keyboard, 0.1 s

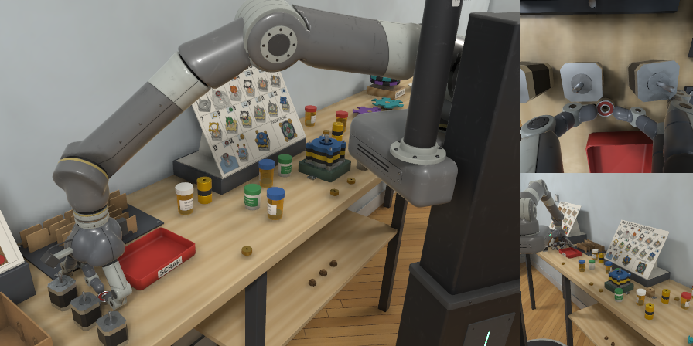R -301 635 736, 0 100 0, -74 0 67, 23, tips 0 -26 158, 30 111 168, 0 21 160, -30 118 163. Base. Camera 647, 1 44 90, 100 -1 0

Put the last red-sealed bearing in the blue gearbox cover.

> r2 x15 index 0 -1 0 ring 0 -2 2
